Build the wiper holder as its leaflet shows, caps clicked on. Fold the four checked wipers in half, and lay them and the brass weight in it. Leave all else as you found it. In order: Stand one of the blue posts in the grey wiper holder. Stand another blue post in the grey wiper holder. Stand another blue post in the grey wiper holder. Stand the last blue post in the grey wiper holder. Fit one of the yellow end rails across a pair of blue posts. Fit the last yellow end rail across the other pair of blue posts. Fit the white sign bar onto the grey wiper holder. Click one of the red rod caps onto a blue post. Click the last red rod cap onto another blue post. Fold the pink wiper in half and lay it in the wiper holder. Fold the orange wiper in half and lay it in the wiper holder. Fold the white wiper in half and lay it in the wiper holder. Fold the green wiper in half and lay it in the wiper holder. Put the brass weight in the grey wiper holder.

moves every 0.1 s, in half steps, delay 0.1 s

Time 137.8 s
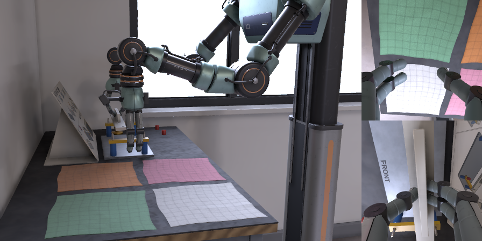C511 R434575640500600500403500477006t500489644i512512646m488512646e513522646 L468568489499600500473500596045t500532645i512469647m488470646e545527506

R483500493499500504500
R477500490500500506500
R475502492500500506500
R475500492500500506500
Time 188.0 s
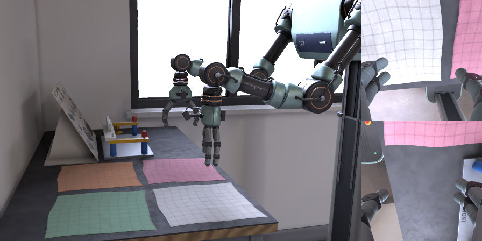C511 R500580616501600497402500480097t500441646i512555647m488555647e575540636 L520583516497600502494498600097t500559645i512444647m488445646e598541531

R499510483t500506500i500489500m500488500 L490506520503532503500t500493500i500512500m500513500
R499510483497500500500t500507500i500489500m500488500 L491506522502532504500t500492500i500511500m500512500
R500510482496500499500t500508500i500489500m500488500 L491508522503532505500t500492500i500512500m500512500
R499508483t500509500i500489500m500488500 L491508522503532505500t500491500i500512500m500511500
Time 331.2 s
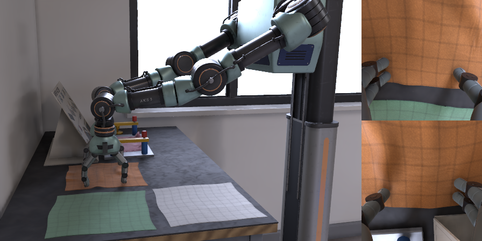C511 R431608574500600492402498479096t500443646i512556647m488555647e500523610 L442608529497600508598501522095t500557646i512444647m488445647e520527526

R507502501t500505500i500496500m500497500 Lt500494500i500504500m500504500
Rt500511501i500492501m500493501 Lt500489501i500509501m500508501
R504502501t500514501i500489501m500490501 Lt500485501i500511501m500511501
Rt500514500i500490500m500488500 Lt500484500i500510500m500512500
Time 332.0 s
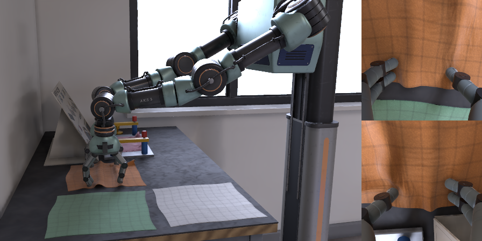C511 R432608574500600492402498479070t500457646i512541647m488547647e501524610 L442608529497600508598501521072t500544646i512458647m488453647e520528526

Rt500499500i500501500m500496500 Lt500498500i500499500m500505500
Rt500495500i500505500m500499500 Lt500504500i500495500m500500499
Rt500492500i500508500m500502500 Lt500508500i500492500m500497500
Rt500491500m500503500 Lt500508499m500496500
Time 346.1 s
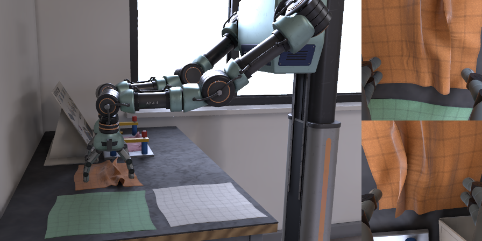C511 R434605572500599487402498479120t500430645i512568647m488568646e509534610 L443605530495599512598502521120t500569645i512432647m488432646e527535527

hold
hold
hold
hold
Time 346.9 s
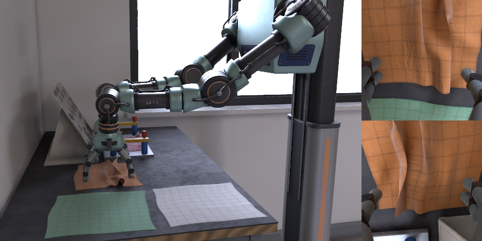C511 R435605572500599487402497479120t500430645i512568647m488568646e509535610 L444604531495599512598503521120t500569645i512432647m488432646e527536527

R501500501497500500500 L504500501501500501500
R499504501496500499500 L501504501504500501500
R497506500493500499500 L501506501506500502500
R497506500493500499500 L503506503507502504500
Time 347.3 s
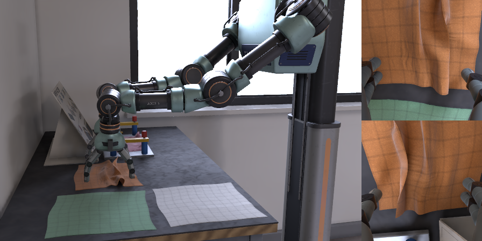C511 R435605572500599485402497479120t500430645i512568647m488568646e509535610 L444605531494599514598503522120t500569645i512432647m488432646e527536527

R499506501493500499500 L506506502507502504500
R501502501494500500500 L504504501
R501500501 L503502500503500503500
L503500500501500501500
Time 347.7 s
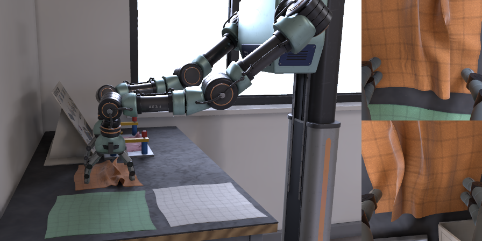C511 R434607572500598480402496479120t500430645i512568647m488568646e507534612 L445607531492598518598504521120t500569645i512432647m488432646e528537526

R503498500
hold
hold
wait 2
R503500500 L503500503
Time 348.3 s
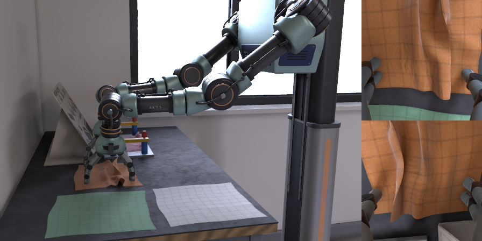C511 R434607572500598480402496479120t500430645i512568647m488568646e507534612 L445607531492598519598504521120t500569645i512432647m488432646e529537525

R503502500
R503502500 L501502501
R504502501 L501502501
R503502500 L503502500
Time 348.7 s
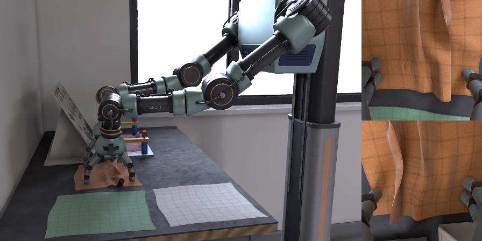C511 R434607572500598480402496479121t500430645i512568647m488568646e507533612 L444607532492598519598504521121t500570645i512432647m488432646e528537525

R503502500 L504502501
hold
R507502501 L506502502
R514502502t500501501 L510502504
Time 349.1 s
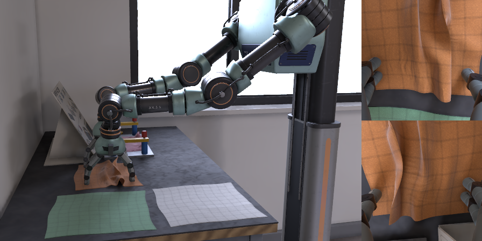C511 R434608572501598480402496479121t500430645i512568647m488568646e506532611 L445608532492598519598504521120t500569645i512432647m488432646e528537525

R520502504 L516502503
R523504504 L517504505
R523506504 L519504503t500502500
R526506504t500496499 L520504504
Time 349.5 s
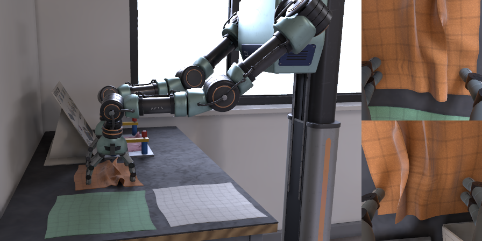C511 R436607572500598480402496479116t500435647i512568647m488568646e509536612 L446607532492598519598504521117t500566646i512432647m488432646e530539526

R524506506t500495498 L520506504t500504499
R524506506t500494498 L520506504t500505499
R524504506t500494498 L520506504t500506499
R523504504t500494498 L520506504t500507499
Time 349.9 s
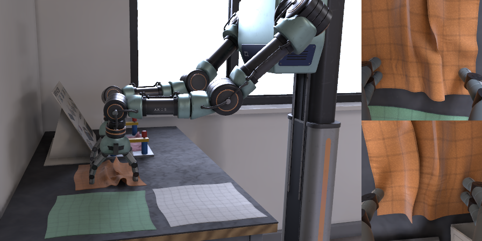C511 R440607573501598480402496479118t500433646i512568647m488568646e513540612 L449607532492598519598504521117t500566646i512432647m488432646e532541527

R522504506 L521504503t500507498
R522502506 L521504503
R522502506 L520504504t500505498
R521504503 L517504505
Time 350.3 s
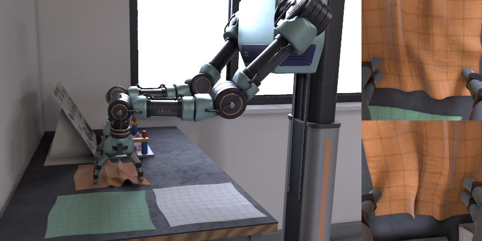C511 R443608573501598480402496479121t500430645i512568647m488568646e518544612 L451608533492598519598504521121t500570646i512432647m488432646e535544528

R520504504 L517504505
R520504504 L519504503
R519504503 L517504502
R514504502t500498500 Lt500503499
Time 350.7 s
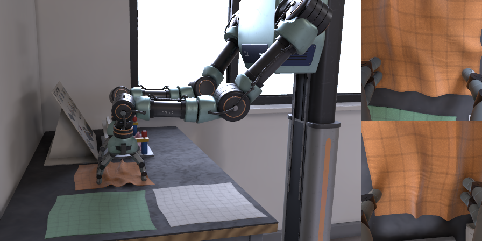C511 R446608574500598480402496479121t500430645i512568647m488568646e521546612 L454608534492598519598504521121t500570645i512432647m488432646e538546529

hold
hold
Lt500502499
R506500502 L506500502
R506494502 L506494502t500502500
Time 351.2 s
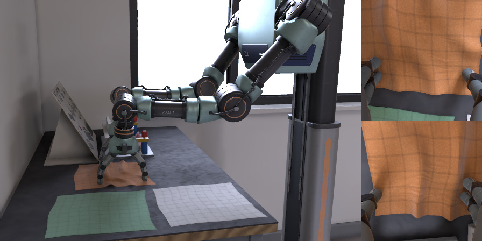C511 R447608574501598480402497479120t500431645i512568647m488568646e522547612 L454608534492598519598504521121t500570645i512432647m488432646e539547530

R504488501 L504486501
R504482501 L503480500t500500501
R503484500t500509500i500492500m500491500 L503484500t500490501i500509500m500509500
R501490501t500514500i500488500m500488500 L501492501t500486500i500512500m500512500
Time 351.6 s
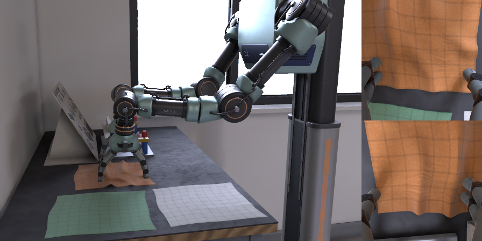C511 R447605574500598480402496479122t500429645i512568647m488568646e523548612 L455605534492598519598504521122t500571645i512432647m488432646e539547530

R497496500501500501500i500489500m500488500 L500496500499500499500t500488500i500512500m500512500
R496496502t500508500i500489500m500488500 L497496500497500500500t500493500i500512500m500512500
R497496500503500500500t500505500i500489500m500488500 L497496497497500500500t500495500i500512500m500512500
R496496502504500501500t500505500i500489500m500488500 L497496497496500499500t500495500i500512500m500512500
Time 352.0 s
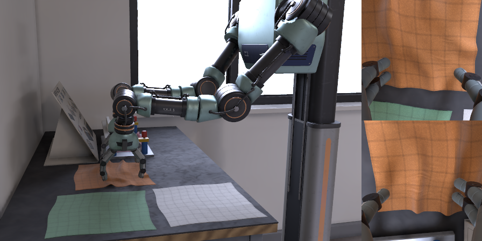C511 R447605574500598481402496479093t500443645i512554647m488552647e522547611 L454605534492598518598504521093t500557646i512448647m488447647e539547530

R496496502t500506500i500489500m500488500 L497496497t500494500i500512500m500512500
R496496502501500501500t500508500i500488500m500488500 L499496499497500500500t500492500i500512500m500512500
R496498502503500500500t500509500i500488500m500488500 L499498499497498500500t500491500i500512500m500512500
R496498502504500501500t500509500i500488500m500495500 L499498499496498499500t500490500i500505500m500506500
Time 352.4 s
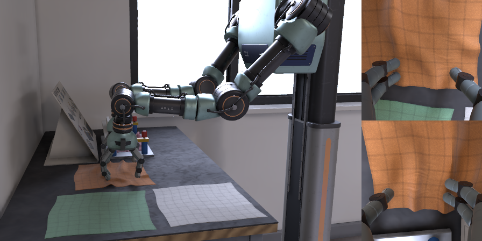C511 R445604574500599483402496479072t500451645i512540647m488538647e521546611 L453604533493599515598504521071t500550646i512462647m488461647e538546531

R497496500504500501500t500509500i500495500m500495500 L499496499496500499500t500491500i500505500m500505500
R497496500t500509500i500496500m500496500 L499496499t500491500i500504500m500504500
R494496500503500500500t500508500i500499500m500499500 L497496500497500500500t500489500
R496496502504500501500t500508499i500491499m500493499 L496496499496500499500t500492499i500507499m500507499
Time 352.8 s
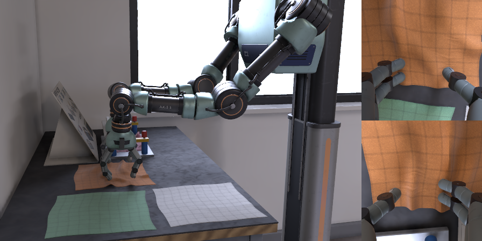C511 R444604575499599485402496479054t500461645i512532647m488532647e520545610 L453604533493599513598504521054t500539646i512468647m488468647e537545531

R496496502t500503500i500498500m500499500 L497496497496500499500t500497500i500501500m500501500
R497496500503500500500t500506499i500495499m500495499 L499496499t500494499i500504500m500504500
R496496502504500501500t500502500i500503500m500502500 L499496499497500500500t500499500i500498500m500498500
R496496502 L497496500496500499500t500499500i500498500
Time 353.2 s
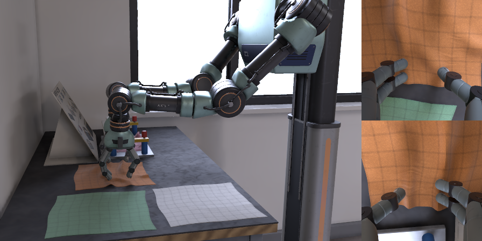C511 R443604575499599488402497479043t500468645i512528646m488528646e519544610 L452604532494599511598504521042t500531645i512472646m488472646e535544531

R497496500t500500501 L499496499m500498500
R494496500503500500500 L499496499496500499500
R496496502504500501500 L499498499
R497496500 L497496500497500500500
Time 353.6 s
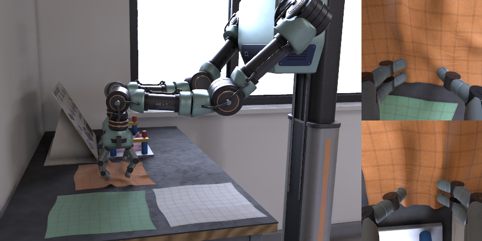C511 R441604575499600490402497479045t500468646i512530646m488531646e517542609 L451604532495600508598503521044t500531645i512470646m488470646e534542531

R497496500503500503500 L499496499497498500500
R497496500 L499496499497498500500
R497496500503500500500 L499498499497500500500
R499498501503500500500 L499496499
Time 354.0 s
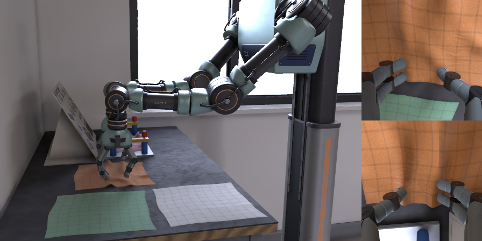C511 R440603575498600492402496479045t500468646i512530646m488531646e516541609 L450603532495600506598504522044t500531645i512470646m488470646e533541532

R499500501 L500500500499500499500
R501506501501500501500 L503504500499500499500
R503510500 L503510500497500500500
R503514500501500501500 L503514500497500500500
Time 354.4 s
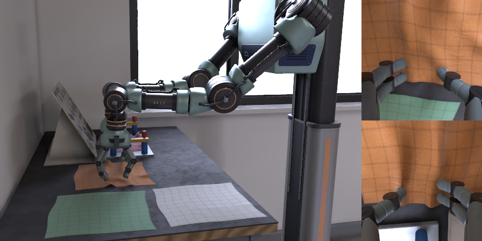C511 R440604575497600494402496479045t500468646i512530646m488531646e515540608 L449604531496600505598503521044t500531645i512470646m488470646e532540531

R503514500 L503516503
R503512500503500500500 L501512501
R501508501 L503508500499500499500
hold
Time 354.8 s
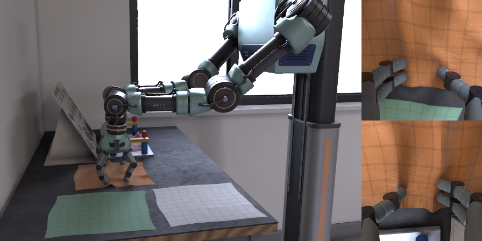C511 R440608575498600495402497479045t500468646i512530646m488531646e515540608 L449608532496600503598503521044t500531645i512470646m488470646e531540531

hold
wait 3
L501502499
Lt500501500
Rt500501499
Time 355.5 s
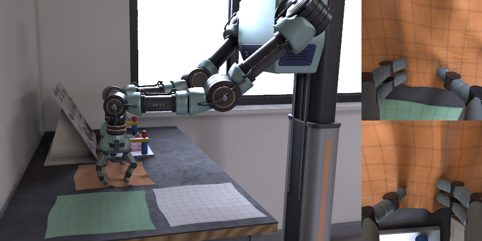C511 R440608575498600495402497479045t500468646i512530646m488531646e514539608 L449608531497600503598503521045t500532645i512470646m488470646e531539531

L501502499
hold
hold
R503500500t500501500
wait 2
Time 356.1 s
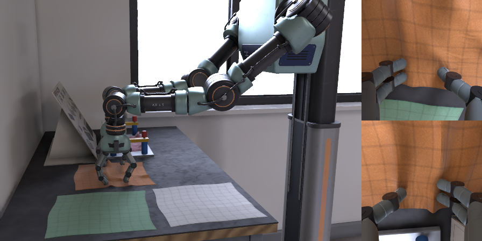C511 R440608575498600495402497479045t500469645i512531646m488531646e514539608 L449608531497600503598503521045t500532645i512470646m488470646e530539531

R503502500
Rt500500501 Lt500499500
hold
Lt500499501
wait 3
R500502500 Lt500499500
hold
hold
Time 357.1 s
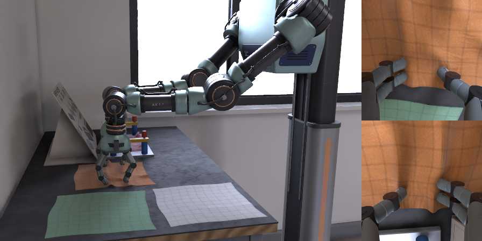C511 R440608575498600495402497478045t500469645i512531646m488531646e514539608 L449608531497600503598503521045t500532646i512470646m488470646e530539531

R503502500
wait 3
R504502501500500500500 Lt500499499
L503502500500500500500
R504502501
R504502501500500500500t500502500i500499500m500499500 L503502500t500497500i500502500m500501500
Rt500508498i500495499m500495499 Lt500491499i500506499m500506499
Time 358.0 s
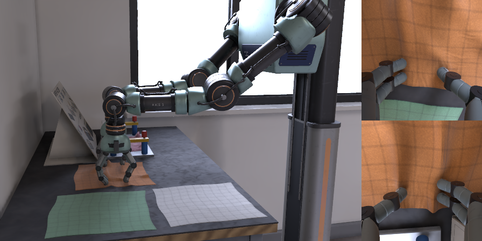C511 R440608575498600495402497479044t500469646i512531646m488531646e514539608 L449608531497600503598502522045t500532645i512470646m488470646e530539531

Rt500512497i500491498m500491499 Lt500485497i500511498m500511498
Rt500512497i500490498m500491499 Lt500483495i500512497m500513497
Rt500511497i500491498m500491498 Lt500487497i500510498m500511498
Rt500505500i500495500m500494500 L503500500t500496500i500505500m500506500
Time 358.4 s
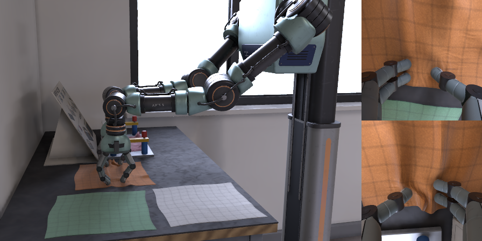C511 R440608575498600495402497479028t500479643i512524645m488526646e514539608 L449608531497600503598502522024t500519643i512479645m488478645e530539531

R506500500t500500501i500498501m500496500 L504500501t500501502i500501501
Rt500498502i500500501 Lm500501501
R503502500m500499501 Lt500502502i500500501m500500501
Rt500498501i500501501m500500501 L504502501t500502501i500499501
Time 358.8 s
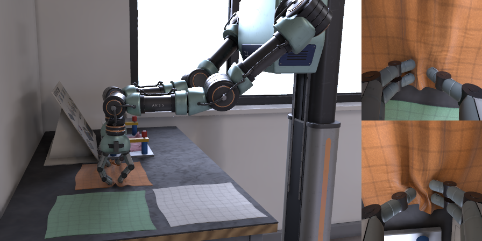C511 R440608575498600495402497479020t500483643i512519645m488521645e515539608 L449608531497600503598503521017t500516643i512482645m488482645e530539531

Rt500498501 Lt500503501m500500501
Rt500498501 L504504501
Rt500497502i500501501m500501501 Lt500503501
R504500501t500495502i500503501m500502501 Lt500505501i500497501m500497501
Rt500492502i500505501m500504501 L504502501t500508502i500494501m500493501
Rt500491501i500506500m500504500 Lt500509502i500493501m500492501
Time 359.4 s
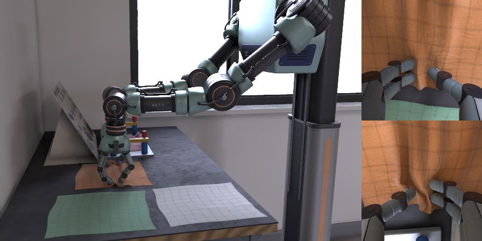C511 R440608575498600495402497479022t500482644i512520646m488521646e515539608 L449608531496600503598503522019t500518644i512481646m488482645e530539531

Rt500492500i500505500m500504500 Lt500509501m500491501
Rt500492501m500504501 Lt500510501m500492501
Rt500493501i500501500m500504501 Lt500509502
R503502500t500494501m500504501 Lt500508502m500494502
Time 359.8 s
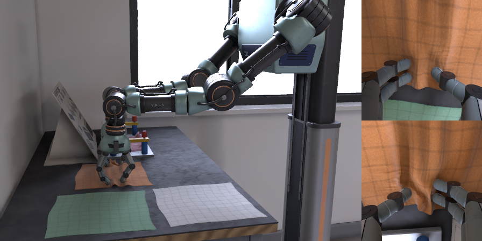C511 R440608575498600495402497479032t500476644i512526646m488524646e515539608 L449608531497600503598503522030t500524644i512476647m488477646e530539531

Rt500500501i500498500m500500501 Lt500501501i500502500m500499501
Rt500508498i500493498m500495499 Lt500494499i500507498m500506499
Rt500515496i500488497m500489497 Lt500487497i500511497m500510498
R501502501t500517494i500487496m500487496 L504502501t500486496i500511497m500512497
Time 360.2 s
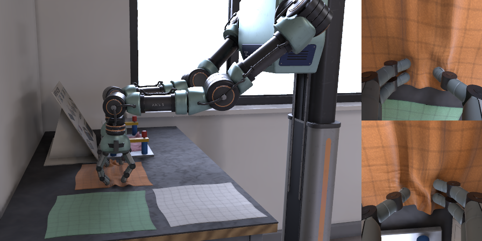C511 R440608575498600495402497479032t500475645i512524646m488524646e515539608 L449608531497600503598503521032t500525645i512477646m488474646e530539531

Rt500513496i500490498m500487497 Lt500487495i500510497m500513496
Rt500505499i500495499m500493499 Lt500495498i500506499m500509498
R504498501t500498502i500500501m500498501 L504500501t500500501i500501501m500504500
Rt500496503i500502502m500500502 Lt500504503i500498502m500499502
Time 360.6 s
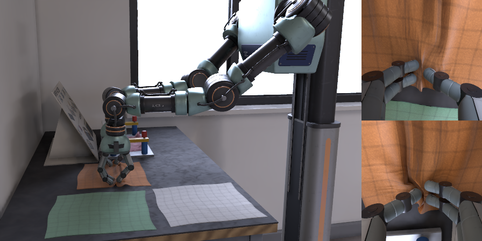C511 R440608575498600495402497479003t500492640i512511643m488512643e515540608 L449609531497600503598502521006t500510640i512489643m488486643e531539531

R503500500t500495503i500503502m500501501 L503500500t500504503m500498502
R503502500t500496503i500503502m500502502 Lt500503502i500498501
L503502500t500503502m500497502
Rt500496502 Li500499501
Li500499501
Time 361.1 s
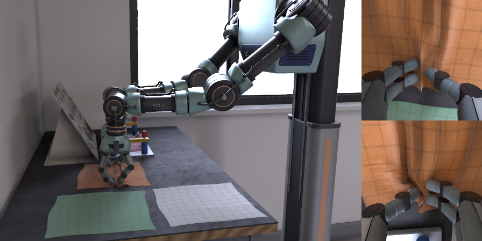C511 R440608575498600495402497479008t500488643i512515646m488512645e515539608 L449608531497600503598503522010t500513643i512486645m488487645e530539531

Rt500494502i500503501m500505502 Lt500505502i500497501m500495502
R503502500t500491502i500505501m500507502 Lt500507502i500494501m500493502
Rt500490502i500506501m500508502 Lt500508502i500493501m500492502
Rt500490503m500509502 Lt500509502i500493501m500492502
Rt500492502m500509502 Lt500509502i500494501m500492502
Rt500493502m500509502 L503502500t500509502m500492502
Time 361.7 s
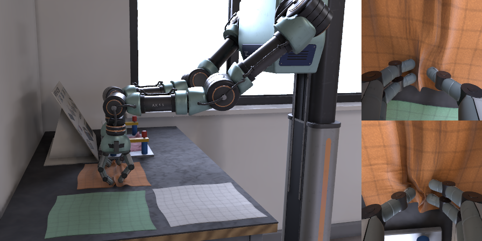C511 R440608575498600495402497479018t500482644i512519646m488515645e514539608 L449608531497600503598503521017t500516644i512481646m488484645e530539531

Rt500492502m500509502 Lt500509502m500492502
R503502500t500497501i500499500m500504501 Lt500502501i500501500m500498501
Rt500500501m500501501 Lt500495500i500505499m500503500
Rt500505499i500495499m500496500 L504502501t500489497i500510497m500508498
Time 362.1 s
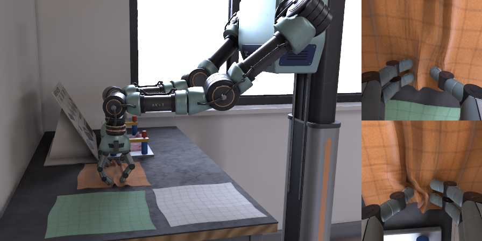C511 R440608575498600495402497479023t500480645i512520647m488519646e514539608 L449608531497600503598503521023t500520645i512479647m488481646e530539531

Rt500509497i500493497m500493498 Lt500485495i500512496m500511497
Rt500509497i500493498m500492498 Lt500490496i500508497m500509497
R504502501t500504499i500496499m500495499 Lt500509503i500494502m500495502
Rt500499501i500500501m500497500 Lm500491503
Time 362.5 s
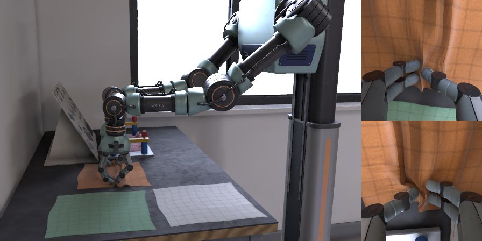C511 R440608575498600495402497479010t500488642i512514644m488516645e514539608 L449609531497600503598502521002t500508641i512489643m488488644e530539531

R504496501500500500500 L504496501m500490504
Rt500499501m500497500 Lt500508502m500491503
R500498500 L500500500t500506502m500492502
Rt500501500i500499500m500498500 Lt500506502m500492502
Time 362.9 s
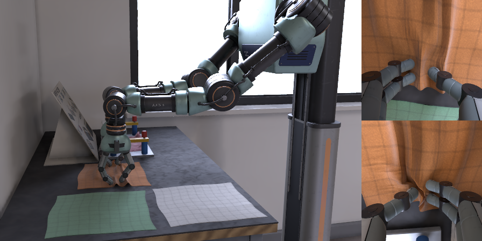C511 R440608575498600495402497478010t500486644i512514645m488514645e515539608 L450608531497600503598502522019t500518644i512481646m488483646e531539531

Lm500492502
Rt500500501
hold
Ri500500501 L503498500t500505502
hold
Lm500496501
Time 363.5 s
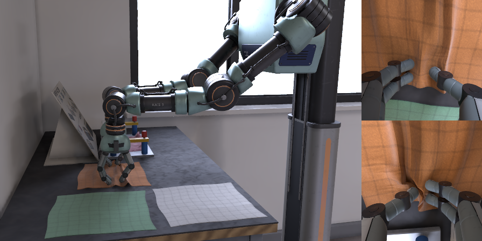C511 R440608575498600495402497479009t500487645i512513646m488513645e514539608 L449608531497600503598502522023t500520645i512481646m488479647e530539531

Rt500501500i500499500 Lm500498501
Lm500499501
L503498500m500500501
Lt500502500m500501500
hold
Lm500502499
Rt500506498i500495498m500495499 Lt500502500i500498500m500500499
Rt500516493i500487495m500487496 Lm500500499
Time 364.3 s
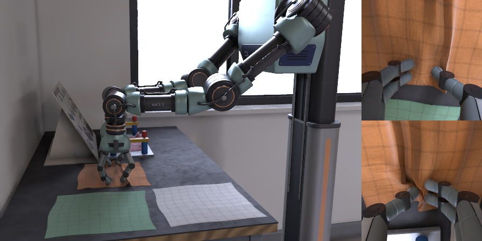C511 R440608575498600495402497479008t500487645i512513646m488512645e514539608 L449608531497600503598502521026t500523646i512481646m488478648e530539531

Rt500525485i500480490m500480491 Lt500502500m500500499
Rt500525484i500480490m500479489
Rm500479489 Lt500495500i500504500m500505500
Rt500523486m500479490
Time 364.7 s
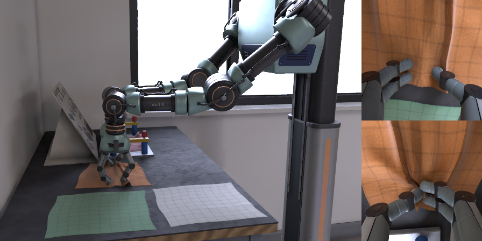C511 R440608575498600495402497479000t500494642i512506643m488508645e514539608 L449608531497600503598502521028t500523646i512479646m488478647e530539531

Lt500494500i500504500m500505500
Lt500494500i500504501m500505500
Lt500494500i500504501m500505500
Lt500493499i500505500m500505500
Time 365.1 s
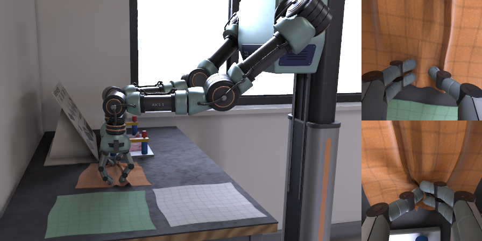C511 R440608575498600495402497479000t500494642i512506643m488508645e514539608 L449608531497600503598502522016t500517646i512484647m488484647e530539531

Lt500493500i500506500m500505500
Lt500494500i500506500m500506500
Lt500495500i500506500m500506500
Lt500494499i500506499m500506499
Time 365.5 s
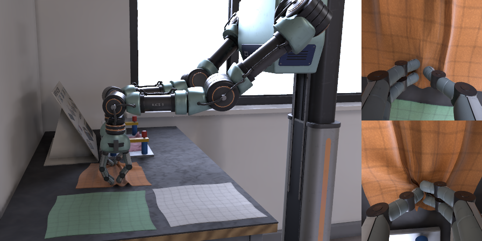C511 R440608575498600495402497479000t500494642i512506643m488508645e514539608 L449607531497600503598502522003t500510646i512490647m488489647e530539531

Lt500493499i500507499m500507499
Li500507499m500507499
Lt500498499i500507499
Li500502499m500507499
